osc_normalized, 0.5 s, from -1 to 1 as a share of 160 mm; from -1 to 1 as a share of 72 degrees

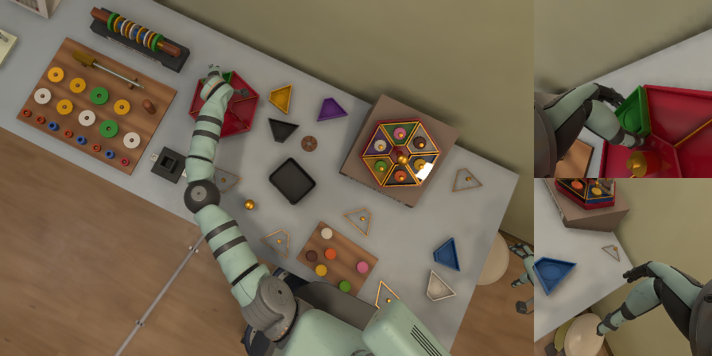R 477 -333 148, -1 0 -100, 92 39 -1, 81, tips 13 -10 103, 18 89 104, 3 90 105. L 606 652 40, 0 -1 -100, -73 -68 1, 60, tips 14 -3 105, 20 -75 105, 5 -75 105. Base. Camera 219 320 1279, 15 5 -99, 45 -89 2

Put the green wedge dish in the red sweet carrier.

[0.000, 0.000, 0.000, 0.000, 0.000, 0.000, -1.00, 0.000, 0.000, 0.000, 0.000, 0.000, 0.000, 0.000, 0.000, 0.000, 0.001, -0.001, -0.012, 0.000, 0.000, 0.000, -0.53, -0.012, 0.121, 0.006, 0.001, -0.065, 0.001, -0.004, -0.052, 0.009, 0.000, 0.000, 0.000]
